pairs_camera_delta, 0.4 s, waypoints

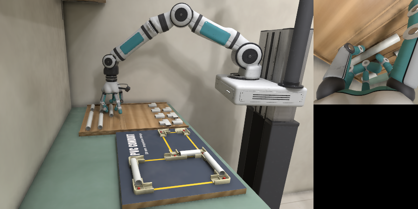R -239 21 1156, -3 96 28, -98 4 -22, 45, tips 0 -17 147, 111 -36 130, 22 30 147, -22 30 147, 20 6 93. Base. Camera 387, 3 -96 -28

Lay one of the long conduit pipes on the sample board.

position x=+0 y=+3 z=+2 grip=+1 thumb thumb_x=+0 thumb_y=+0 thumb_z=+0 index index_x=+1 index_y=+0 index_z=-1 middle middle_x=+0 middle_y=+1 middle_z=+0 ring ring_x=-1 ring_y=+1 ring_z=-1 little little_x=+0 little_y=+0 little_z=+0 | base forward=+0 left=+0 turn_left=+0.0
